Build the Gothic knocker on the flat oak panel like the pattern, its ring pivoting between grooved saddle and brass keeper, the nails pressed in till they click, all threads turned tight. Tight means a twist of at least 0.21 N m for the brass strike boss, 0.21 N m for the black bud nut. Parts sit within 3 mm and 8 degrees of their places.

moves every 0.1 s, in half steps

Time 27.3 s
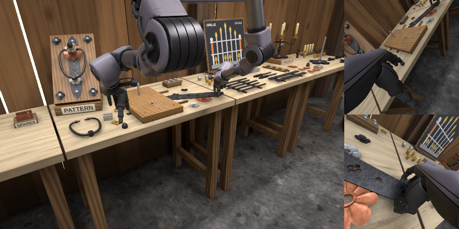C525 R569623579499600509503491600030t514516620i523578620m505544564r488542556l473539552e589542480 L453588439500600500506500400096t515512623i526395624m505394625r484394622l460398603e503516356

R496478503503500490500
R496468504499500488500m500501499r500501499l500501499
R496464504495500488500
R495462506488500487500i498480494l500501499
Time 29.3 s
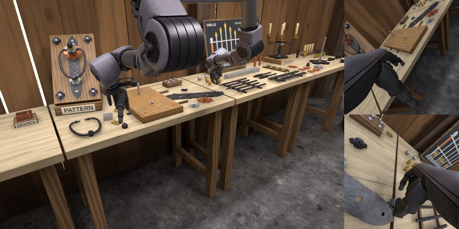C525 R569612596515599499484503599015t515517609i521550609m505544574r489540566l473538559e585540497 L453588439500600500506500400096t515512623i526395624m505394625r484394622l460398603e503516356

Rt500504499
Rt500506500
Rt500506500
Rt500505500
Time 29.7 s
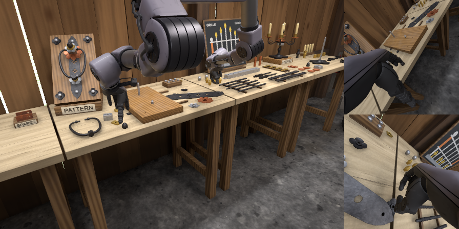C525 R569612596515599499484503599008t515524609i521550609m505544574r489540566l473538559e585540497 L453588439500600500506500400096t515512623i526395624m505394625r484394622l460398603e503516356

Rt500505500
Rt500505500
Rt500506500
Rt500507500
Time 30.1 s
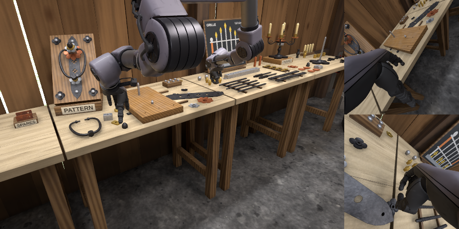C525 R569612596515599499484503599002t516530609i521550609m505544574r489540566l473538559e585540497 L453588439500600500506500400096t515512623i526395624m505394625r484394622l460398603e503516356

Rt500507500
Rt500502502i500504504m500500502
Rt499491510i501519514m500500515r500499509l500499503
Rt499470516i503540517m500517538r500504532l501497520
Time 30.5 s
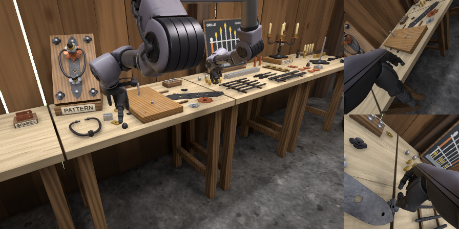C525 R569612596515599499484503599008t515529615i522561620m505543583r489539571l473537561e585540497 L453588439500600500506500400096t515512623i526395624m505394625r484394622l460398603e503516356

Rt500459512i504548510m500551547r498536553l497518544
Rm500556535r495562545l490554544
Rt501481499m500542513r495561523l488561525
Rt500492499i501506498m500519500r497530504l491542503
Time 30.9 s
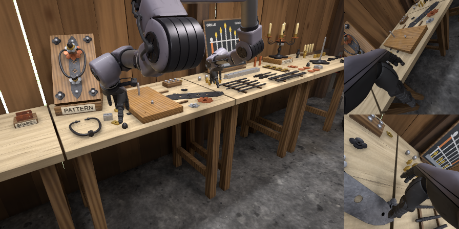C525 R569612596515599499484503599094t515492624i526603625m505598626r485599623l463589609e585540497 L453588439500600500506500400096t515512623i526395624m505394625r484394622l460398603e503516356

Rt500495499m500510499r499512498l497515496
Rr499505499l498509496
hold
R498500499
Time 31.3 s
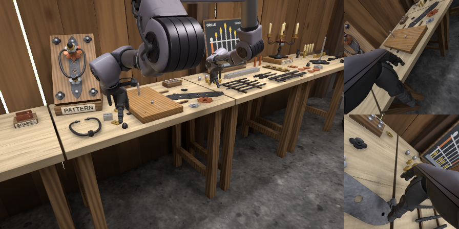C525 R569612596515599499484503599096t515488623i526603625m505606625r484606622l461600604e585540497 L453588439500600500506500400096t515512623i526395624m505394625r484394622l460398603e503516356

R478498491501502503500r500501500
R452494480500504504500
R425494471501506507500
R411492467502508510500
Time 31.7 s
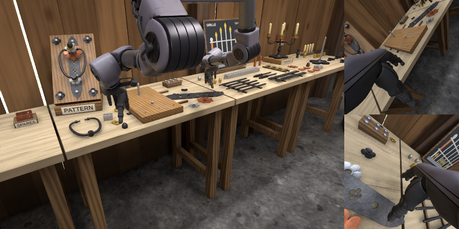C525 R557611592511599500488502599096t515488623i526603625m505606625r484606622l461601604e580542493 L453588439500600500506500400096t515512623i526395624m505394625r484394622l460398603e503516356

R408494465502508510500
R407496462502508510500
R408498465502506510500
R410500466502506510500
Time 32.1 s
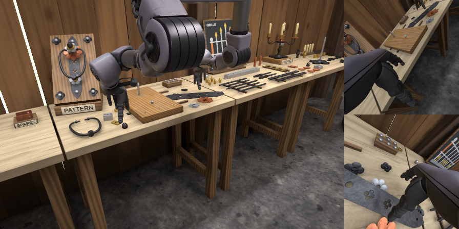C525 R537610584504600501493499600096t515488623i526603625m505606625r484606622l461601604e568545486 L453588439500600500506500400096t515512623i526395624m505394625r484394622l460398603e503516356

R423506470502506510500
R444514478501504507500
R472512488501502503500
hold
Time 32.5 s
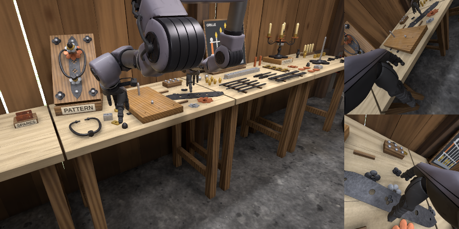C525 R527612580500600502496498600096t515488623i526603625m505606625r484606622l461601604e559546482 L453588439500600500506500400096t515512623i526395624m505394625r484394622l460398603e503516356

hold
hold
hold
hold
R500524500t500502501i500499500m500497500r500497500l500499500
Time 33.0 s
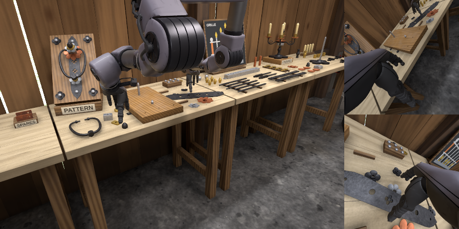C525 R527612580500600502496498600096t515488623i526603625m505606625r484606622l461601604e559546482 L453588439500600500506500400096t515512623i526395624m505394625r484394622l460398603e503516356

R497546501t500504501m500499500
R497546501501500503500t500513503i500494501m500496500r500497500
R499534502t500503501i500503499m500499500
R503526499t500499500m500499500
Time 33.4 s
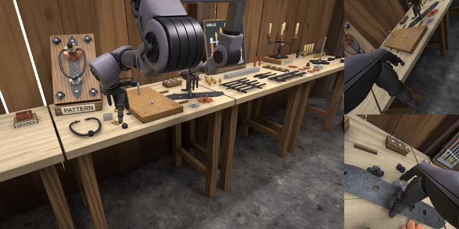C525 R526620581499600502496498600088t515496625i525595627m505603625r484603622l461597606e557545485 L453588439500600500506500400096t515512623i526395624m505394625r484394622l460398603e503516356

R501520498
R498512499
hold
hold
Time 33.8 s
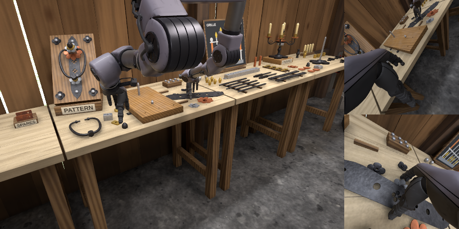C525 R526623581499600502496498600095t515491624i525599626m505603625r484603622l461597606e557545486 L453588439500600500506500400096t515512623i526395624m505394625r484394622l460398603e503516356

hold
R500500500t500502500i500501499m500497500r500497500l500501499
Rt500505501i500502499m500499500r500495500l500499500
R500500500498500499500t500514503i500498501m500496501
Rt501525503i500492501m500494500r500497500
R501500498t501531502i499488502m500492501
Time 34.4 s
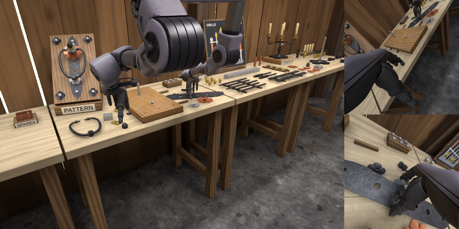C525 R526623580500600501496499600086t515498626i525597627m505600626r485598622l462592608e557545486 L453588439500600500506500400096t515512623i526395624m505394625r484394622l460398603e503516356

R502500496m500493500
R501502494498500499500t501522499i499488501m500492500r500498500l500502499
R502504492496500500500t501510499m500492500
R502504492t501508499r500498500
